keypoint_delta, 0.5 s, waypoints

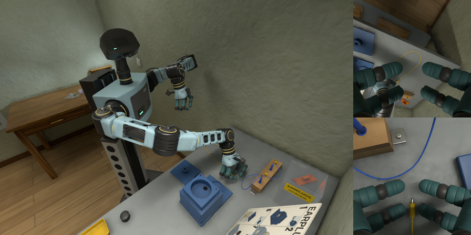R 230 689 477, 22 88 -43, -89 0 -46, 15, tips 19 -16 109, 19 16 109, -19 16 109, -19 -16 109. L 19 457 755, 22 97 -10, 42 0 91, 22, tips 19 19 109, 19 -19 109, -19 -19 109, -19 19 109. Base. Camera 697, -4 55 83, 100 8 0

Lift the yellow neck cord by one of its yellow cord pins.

R500508500504500502496500498i500500500m500500500r500501500 L500500500498500495502500503t500500500i500500500m500500500r500500500 B500500500
